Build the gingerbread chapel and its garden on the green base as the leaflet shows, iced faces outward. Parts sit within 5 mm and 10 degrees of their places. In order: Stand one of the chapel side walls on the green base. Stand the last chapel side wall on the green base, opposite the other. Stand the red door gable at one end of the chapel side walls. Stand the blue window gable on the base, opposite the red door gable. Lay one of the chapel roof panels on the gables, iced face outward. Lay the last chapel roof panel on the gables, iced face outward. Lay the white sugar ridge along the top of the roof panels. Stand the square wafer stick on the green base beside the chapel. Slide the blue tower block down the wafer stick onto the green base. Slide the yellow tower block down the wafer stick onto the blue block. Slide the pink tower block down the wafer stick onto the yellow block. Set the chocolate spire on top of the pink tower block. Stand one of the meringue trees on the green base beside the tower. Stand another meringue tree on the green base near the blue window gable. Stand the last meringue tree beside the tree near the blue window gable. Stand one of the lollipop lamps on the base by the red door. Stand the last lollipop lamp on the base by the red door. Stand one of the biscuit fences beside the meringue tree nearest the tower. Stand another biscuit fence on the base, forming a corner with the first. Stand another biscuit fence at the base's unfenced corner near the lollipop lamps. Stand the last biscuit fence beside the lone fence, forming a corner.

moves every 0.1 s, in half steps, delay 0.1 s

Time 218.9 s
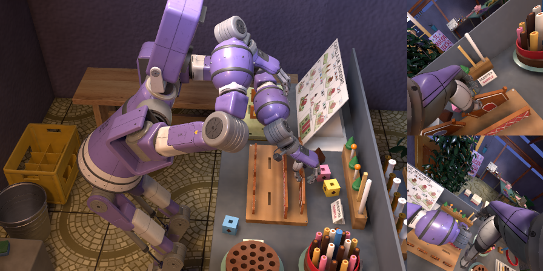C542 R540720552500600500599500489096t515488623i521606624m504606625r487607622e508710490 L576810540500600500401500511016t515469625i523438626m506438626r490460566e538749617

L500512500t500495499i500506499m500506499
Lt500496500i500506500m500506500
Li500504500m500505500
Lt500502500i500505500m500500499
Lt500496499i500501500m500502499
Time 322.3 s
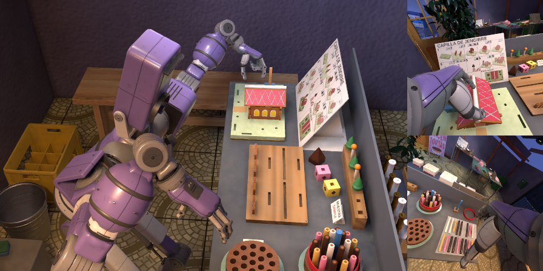C542 R493720425500600500592500460096t515488623i521606624m504606625r487607622e427723404 L543790667505591458400501491038t515490625i515417625m506456574r490459566e474779636

hold
L499500502
hold
hold
hold
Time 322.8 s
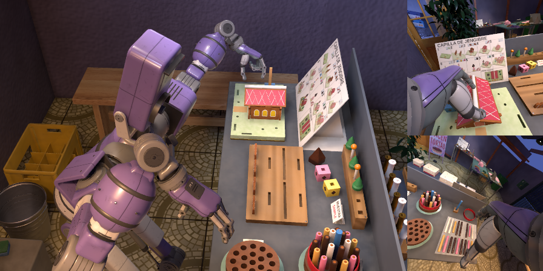C542 R494720426500600500592500460096t515488623i521606624m504606625r487607622e427723403 L542791667505590458400501491038t515490625i515417625m506456574r490459566e474779636

hold
L511496479
L527490454
L543490427
L554492406
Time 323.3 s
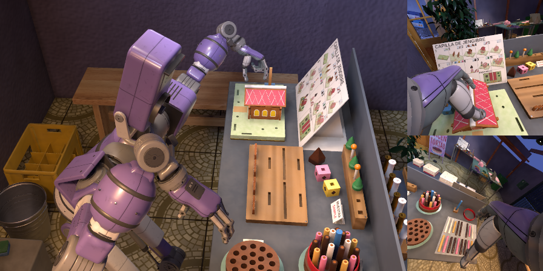C542 R494720425500600500592500460096t515488623i521606624m504606625r487607622e427723403 L546789660505591458400501491038t515490625i515417625m506456574r490459566e475783634

L559498394
L560504396
L561512393498498500500
L560516396498496500500
L561522393
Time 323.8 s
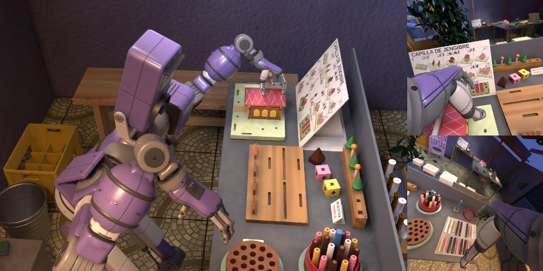C542 R494720425500600500592500460096t515488623i521606624m504606625r487607622e427723403 L561790635504591458400500490038t515490625i515417625m506456574r490459566e478788630

L561526393500498498500
L560530396500496498500
L558532398
L559536400498496499500
L559540400
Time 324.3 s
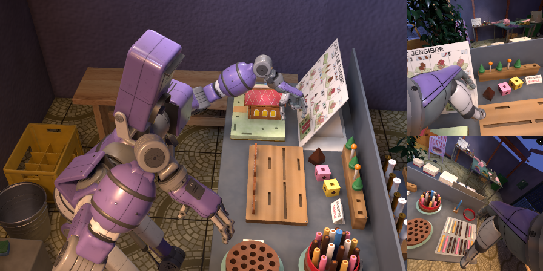C542 R494720425500600500592500460096t515488623i521606624m504606625r487607622e427723403 L577797606505591459401500488038t515490625i515417625m506456574r490459566e485790627

L558544403500496500500
L558546403
L558550403
L556554403500498498500
L554558404
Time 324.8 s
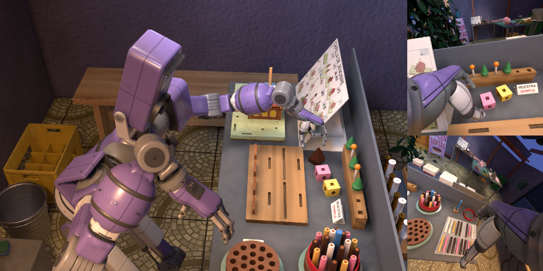C542 R494720425500600500592500460096t515488623i521606624m504606625r487607622e427723403 L592809580505591458401499486038t515490625i515417625m506456574r490459566e498791618

L551558410
L541552427
L526542450
L512526476
L504510493
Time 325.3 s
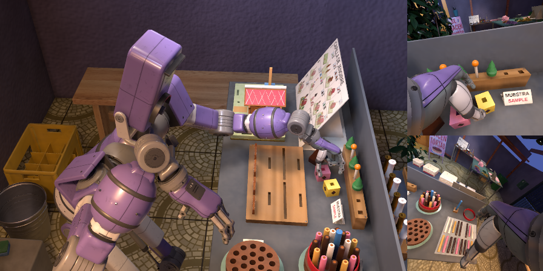C542 R494720425500600500592500460096t515488623i521606624m504606625r487607622e427723403 L604823558506591458401500485038t515490625i515417625m506456574r490459566e508797601

hold
hold
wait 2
L500502502
hold
hold
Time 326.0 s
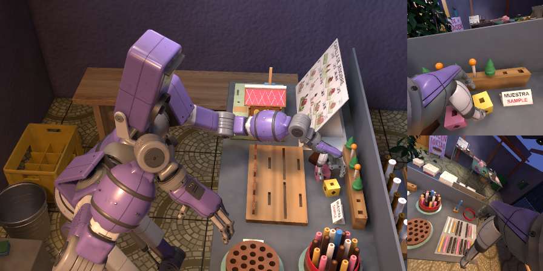C542 R494720425500600500592500460096t515488623i521606624m504606625r487607622e427723403 L605824558506591458401500485038t515490625i515417625m506456574r490459566e508798600

hold
L501516496
L502532491t500498500i500503500
L503536487t500496500i500505500
L503530487t500496500
L501520489t500496500i500505500
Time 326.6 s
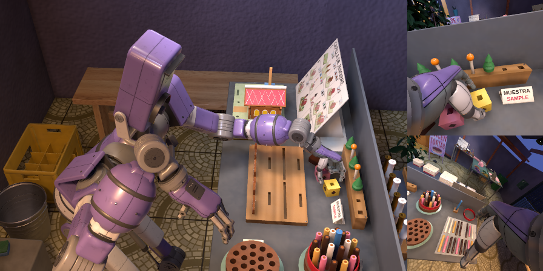C542 R494720425500600500592500460096t515488623i521606624m504606625r487607622e427723403 L605829556506591458401500485036t515488625i515419625m506456574r490459566e508799598

L501510496500498500500t500496500i500505500
Li500505500
Lt500496500i500505500
Lt500501500i500501500
Lt500495499i500505499
Lt501490498i501510498m500500497r500500497
Lt501486498i501513498
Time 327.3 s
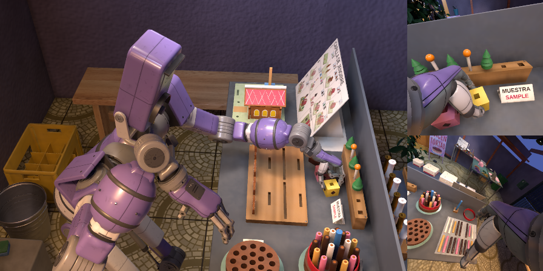C542 R494720425500600500592500460096t515488623i521606624m504606625r487607622e427723403 L605832555507591458401500484027t515483624i515426625m506456573r490459565e508800597

L500498500i501512498m500500497r500500497
L500484500t500487498i501513498m500500497r500500497
L500468502m500500497
L498450509m500500497r500500497
L494438518m500500497r500500497
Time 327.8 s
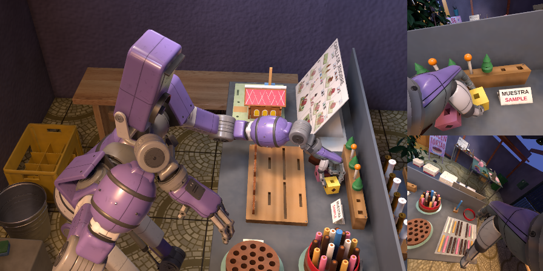C542 R494720425500600500592500460096t515488623i521606624m504606625r487607622e427723403 L605828555507591458401500484025t515482624i515427625m506456569r490459561e508800597

L491428531
L490426540t501487498m500500497r500499497
L486426551
L484432558
L483440564m500499498r499499499
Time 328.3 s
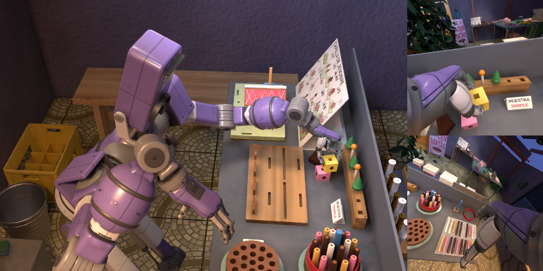C542 R494720425500600500592500460096t515488623i521606624m504606625r487607622e427723403 L602809565507591458401500484025t515481624i515428625m506456565r490458557e509793606

L483444569
L482448573
L480454573
L480458575
L479462578
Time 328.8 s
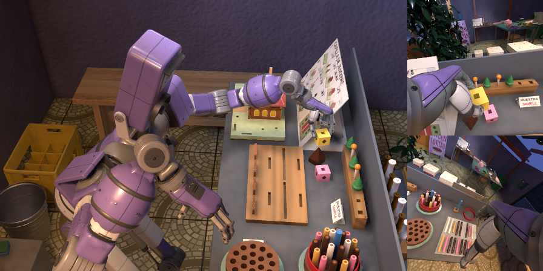C542 R494720425500600500592500460096t515488623i521606624m504606625r487607622e427723403 L597794585507591458401500484025t515481624i515427625m506455563r489458556e505785617

L479466580500494500500
L478468584500488500500
L478474582500484502500
L476476583500478502500
L476478583500472500500
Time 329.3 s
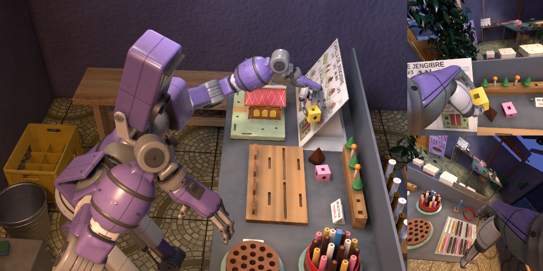C542 R494720425500600500592500460096t515488623i521606624m504606625r487607622e427723403 L591786607511590459403500475025t515481624i515427625m506455563r489458556e498781625

L474478585500466500500
L474482585500466502500
L476486585502466501500
L476488585502466501500
L475490587500464502500
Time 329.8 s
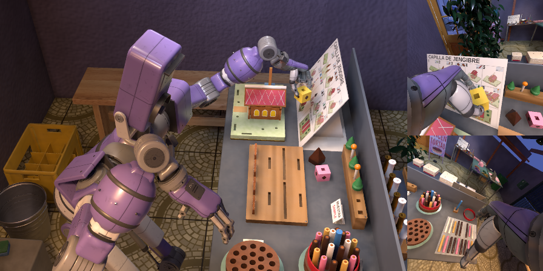C542 R494720425500600500592500460096t515488623i521606624m504606625r487607622e427723403 L585781630523590464415500447025t515481624i515427625m506455563r489458556e493781628

L477492587500464500500
L476494585502466500500
L474496585502466500500
L476498585500466502500
L477500587500464502500
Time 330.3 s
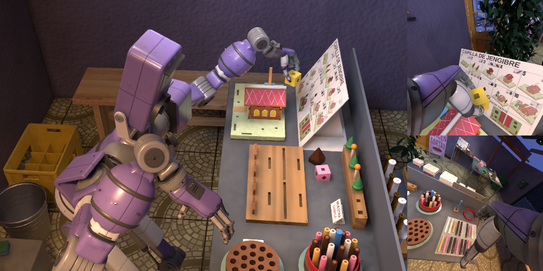C542 R494720425500600500592500460096t515488623i521606624m504606625r487607622e427723403 L578779656534590474439500421025t515481624i515427625m506455563r489458556e489781630

L476500585502466500500
L474504585502466500500
L476506585500466500500
L476510585500464502500
L476510585502466501500
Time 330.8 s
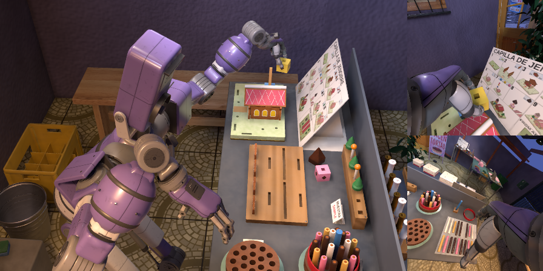C542 R494720425500600500592500460096t515488623i521606624m504606625r487607622e427723403 L572779677540590484464499407025t515481624i515427625m506455563r489458556e489779631

L478512584502470500500
L478518584502474500500
L479522580502478500500
L481526571502486500500
L487530553502492500500
